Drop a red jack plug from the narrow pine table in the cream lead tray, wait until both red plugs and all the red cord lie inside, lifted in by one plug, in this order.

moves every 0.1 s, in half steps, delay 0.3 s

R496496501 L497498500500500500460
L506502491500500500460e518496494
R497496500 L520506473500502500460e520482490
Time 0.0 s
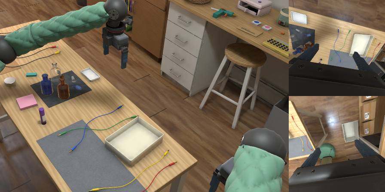C540 R567669348500600500564500423110e503614238 L487678513500600500563500423110e371675516

L539514452499502498460e531464485
L555522430499504498460e538446477
L565528420502504499471e549436469
L567530419502504499500e560454466
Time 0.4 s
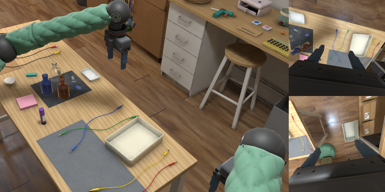C540 R567669349500600500564500423110e503614238 L490679509500600500563500422067e373673515

L567532419499504498500e572486467
L568536418499504498500e582510467
L566536421499504498500e584518466
L568538418499506498500e586520462
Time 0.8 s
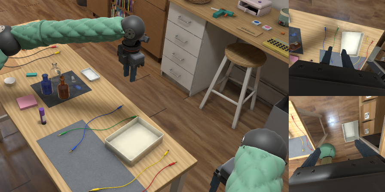C540 R568669348500600500564500423110e503614238 L504686492500600501561501420031e380661510

L565542420500506500500e582524460
L565544420e584524456
L564546421500504500500e584530453
L563550424499504498500e579530452
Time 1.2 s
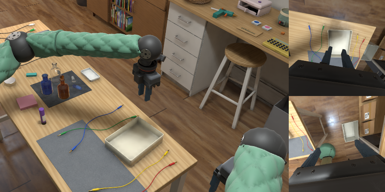C540 R568669349500600500564500423110e503614238 L519695475500600500558500418031e395662503

L561556428500504497500
L556556431500504497500
L555568433500506500500
L551576438500506500500e567544449
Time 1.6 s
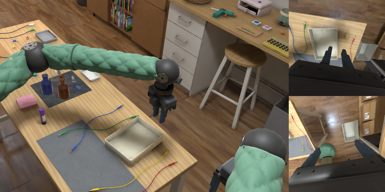C540 R568669348500600500564500423110e503614238 L534706458500600500555500417031e411667494

L542580449
L530582460500504497500
L518572477
L506550491
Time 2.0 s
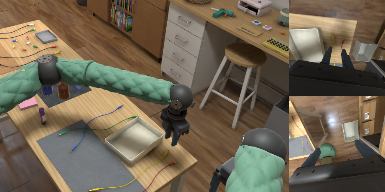C540 R568669348500600500564500423110e503613238 L546722444499600500552500415031e424674485

L499530496
hold
hold
hold
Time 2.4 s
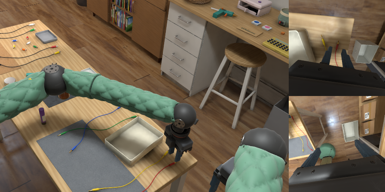C540 R568669349500600500564500423110e503613238 L550736439500600500551500414031e429682481

hold
hold
hold
L495494504e510500490
L492494503
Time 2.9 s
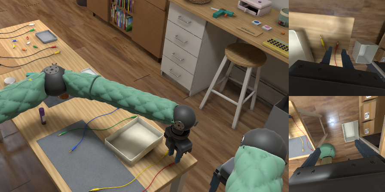C540 R568669348500600500563500423110e503613238 L550737439500600500551500414031e429683481

L494494502500502500500
hold
hold
L499514496
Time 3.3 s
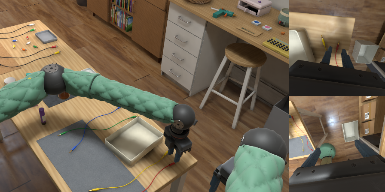C540 R567669349500600500564500423110e503613238 L549736439500600500551500414031e429682482

L498532494
L499540496
L499534498
L497524500
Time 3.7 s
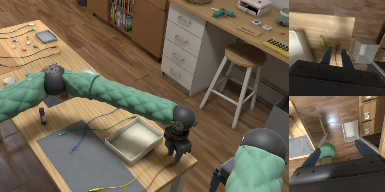C540 R567669348500600500564500423110e503613238 L549739439500600500550500413031e429683482

L497512500
L497502500
hold
L496498501498500501470
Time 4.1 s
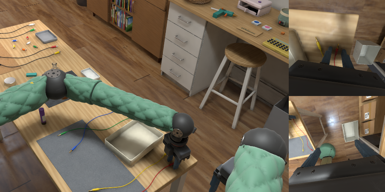C540 R568669349500600500564500423110e503613238 L550746438500600500550500413031e430687482

hold
L497498500500500500500
hold
hold
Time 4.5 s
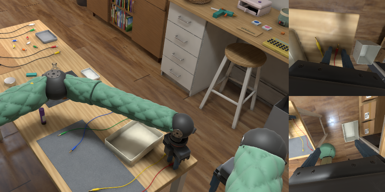C540 R567669348500600500564500423110e503613238 L550746438500600500550500413030e430688482

hold
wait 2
L494482499
L491464494e504486492
L481438484e499470496
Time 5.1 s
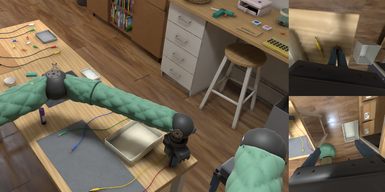C540 R568669348500600500564500423110e503613238 L550746438500600500550500413007e430688481

L468422474e499468498
L457408462e494464502
L448412453500500500500e492466503
L443410450e490460503
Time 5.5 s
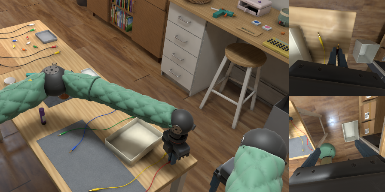C540 R568669348500600500564500423110e502614238 L547738436500600500550500414007e429684482

L443412450e490460500
L442408448498502501500e495462496
L442410448e492458496
L442408448500502500500e495460494
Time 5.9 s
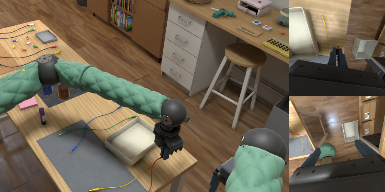C540 R567669348500600500564500423110e503613238 L536719426501600500550500413007e424674485

L443410450500502500500e496462491
L443410450e497462490
L445410449498502501500e498458487
L447410452e500456483
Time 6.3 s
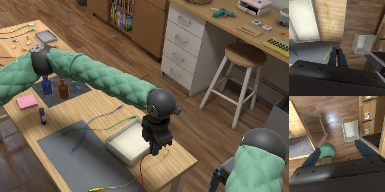C540 R567669348500600500564500423110e503613238 L525700415501600501549500413007e421663486

L451410457
L460410465500502500500e499454478
L468410474e487424472
L481410494e484428475
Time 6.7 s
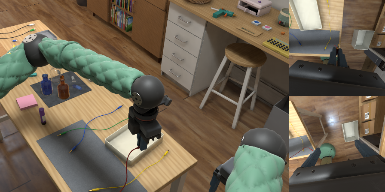C540 R567669348500600500564500423110e503613239 L514682405501600500548500412007e418652484

L493414518498502501500e489450481
L506426542e481450484
L515442564e482460489
L520462577502502499500e490490500
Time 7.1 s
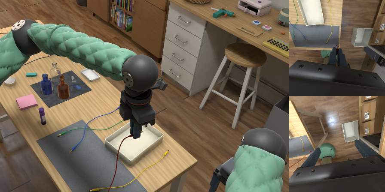C540 R567669348500600500564500423110e503613239 L508663401500600500547500412007e413637480

L521482586e497512510
L525494591e502522513
L524496594e498506507
L524498594500502500500e493490498
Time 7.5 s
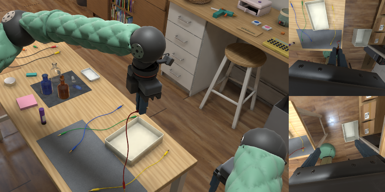C540 R567669348500600500564500423110e503613239 L512653415500600500545500411007e408629479

L522494591e499498498
L523496592e511516502
L524498594502502499500e517522503
L525500591e522522499
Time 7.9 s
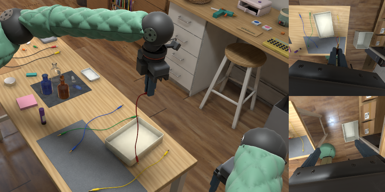C540 R568669349500600500564500423110e503613239 L519652436500600499545500411007e405629482

L521498586e524520495
L520496577e524518492
L515496564502502499500
L509496543
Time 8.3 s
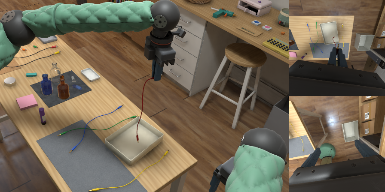C540 R568669349500600500564500423110e503613239 L525652455500600499544500410007e405631483

L503498528
L499498513
hold
hold
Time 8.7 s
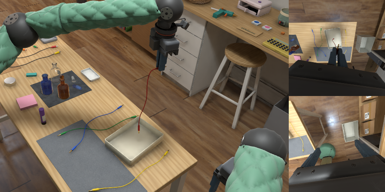C540 R568669348500600500564500423110e503613238 L528652467500600500543500410007e407633483

L497496500
hold
hold
hold
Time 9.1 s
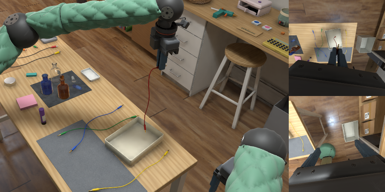C540 R567669348500600500564500423110e503613238 L528652468500600500543500410007e407633483

hold
hold
hold
hold
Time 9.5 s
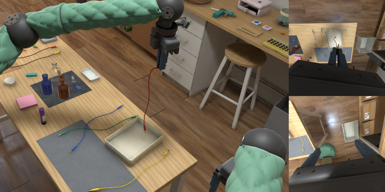C540 R568669348500600500564500423110e503613238 L529652468500600500543500410007e407633483

hold
hold
hold
hold
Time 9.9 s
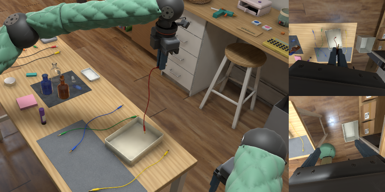C540 R568669348500600500564500423110e503613238 L529652468500600500543500410007e407633483

hold
hold
hold
hold
L494520502
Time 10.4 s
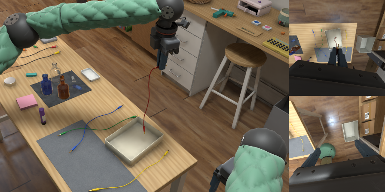C540 R568669348500600500564500423110e503613238 L529652468500600500543500410007e407633483

L494546502
L492576506e505542521
L489596508e497548527
L483606507e494554532
L480608507e495560534
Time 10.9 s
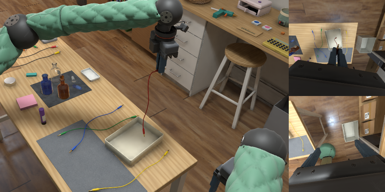C540 R567669348500600500564500423110e503613238 L528657468500600500543500410007e406636485

L480610507e494562532
L480608510e496560528
L480608510e495560526
L480608510e495560524
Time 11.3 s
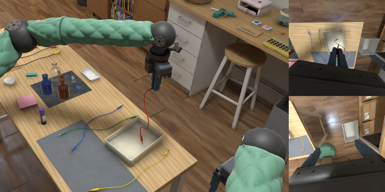C540 R568669349500600500564500423110e503613238 L526680470500600500543500410007e402645493

L479608508e498560521
L480608507e499560518
L482608506e502560516
L483606507e502560513
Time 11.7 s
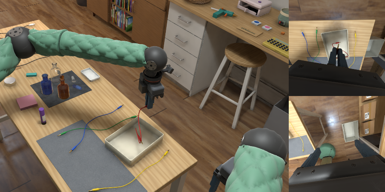C540 R568669348500600500564500423110e503614238 L522704472500600500543500410007e398656500

L486598508e503556510
L486586505e509552506
L491558504e507536502
L492538503
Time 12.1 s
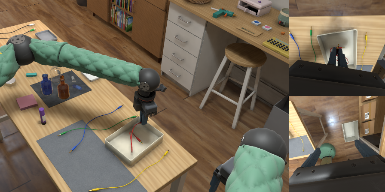C540 R568669348500600500564500423110e503613238 L519728474500600500543500410007e395667505

L494516502
hold
hold
hold
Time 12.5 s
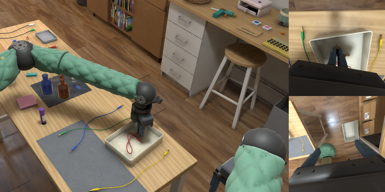C540 R568669349500600500564500423110e503614238 L517743475500600500543500410007e395674506

hold
hold
L499498498
hold
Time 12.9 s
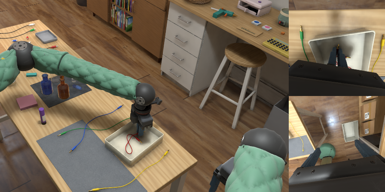C540 R567669348500600500564500423110e503614238 L517743475500600500543500410007e394675506

hold
hold
hold
hold
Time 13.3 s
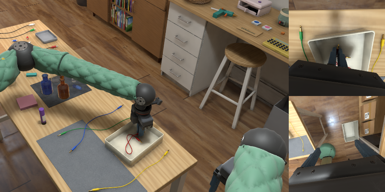C540 R568669348500600500564500423110e503614238 L517744475500600500543500410007e395675506

hold
hold
L497496500500500500516
hold
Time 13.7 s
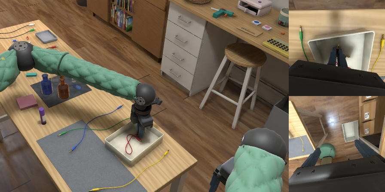C540 R568669348500600500564500423110e503614238 L517744475500600500543500410007e395675506

hold
hold
L497490500
L497474500
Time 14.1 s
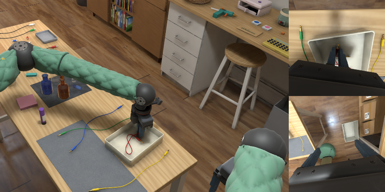C540 R568669348500600500564500423110e503614238 L517743475500600500543500410021e395675506

L497448500499500498500
L497420500e508472491
L497398500e511460487
L497390500e511456485
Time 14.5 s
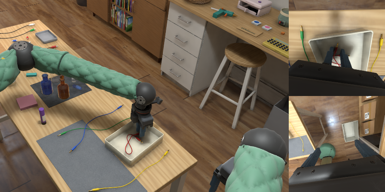C540 R568669349500600500564500423110e503614238 L517742475500600500543500410023e395674506

L497388502e513458483
L497392502e513462483
L496406501e515468484
L497432500e517480485
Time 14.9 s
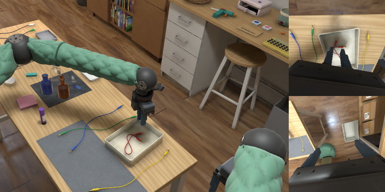C540 R567669348500600500564500423110e503614238 L517722474501600500543500410023e393665505

L498456501e516490488
hold
L497494500
hold
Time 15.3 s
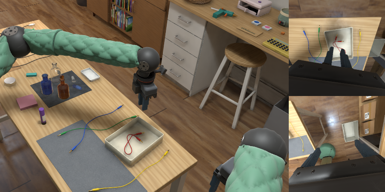C540 R567669348500600500564500423110e503613238 L517703475501600500543499410023e393656503

hold
hold
hold
hold
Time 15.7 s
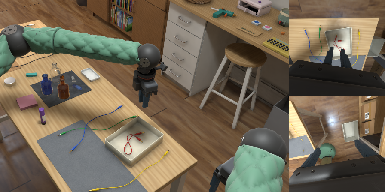C540 R568669349500600500564500423110e503614238 L517701475500600500543499410023e393655502

hold
hold
hold
hold
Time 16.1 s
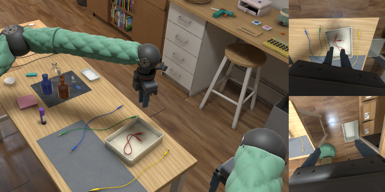C540 R567669348500600500564500423110e503614238 L517701475500600500543500410023e393655502

hold
hold
hold
hold
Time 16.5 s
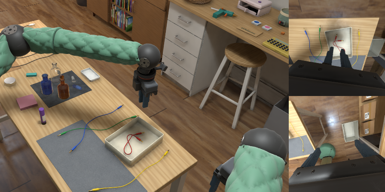C540 R568669348500600500564500423110e503614238 L517701475500600500543500410023e393655502

hold
hold
hold
hold
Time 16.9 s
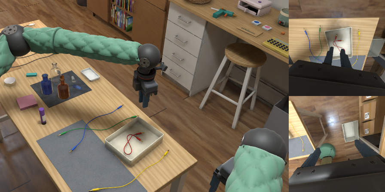C540 R568669348500600500564500423110e503614238 L517701475500600500543500410023e393655502

hold
hold
hold
hold
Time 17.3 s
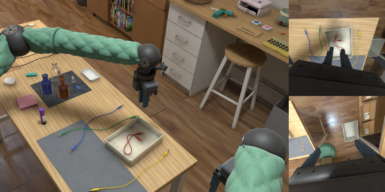C540 R568669348500600500564500423110e503614238 L517701475500600500543500410023e393655502

hold
hold
hold
hold
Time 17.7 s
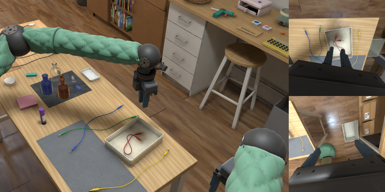C540 R568669348500600500564500423110e503614238 L517701475500600500543500410023e393655502

hold
hold
hold
hold
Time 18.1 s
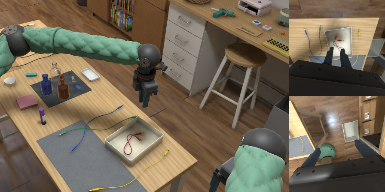C540 R568669348500600500564500423110e503614238 L517701475500600500543500410023e393655502

done
